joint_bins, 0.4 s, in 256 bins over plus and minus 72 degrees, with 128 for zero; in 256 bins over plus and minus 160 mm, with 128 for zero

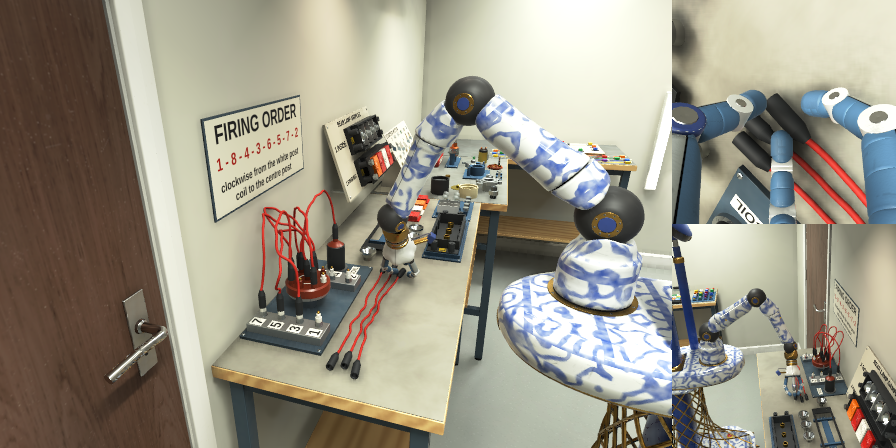R joints 11 48 -1 108 -65 37 -41, 484 -231 28, -2 -56 -83, 4 83 -56, 30, tips 0 -23 147, 19 12 147, -21 10 146. Torso joints 579. Base. Camera 271 894 623, 32 -87 -37, -94 -34 -3

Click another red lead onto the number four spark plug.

119 133 123 126 122 134 139 54 128 128 128 128 128 128 129 128 128 128 128 128 128
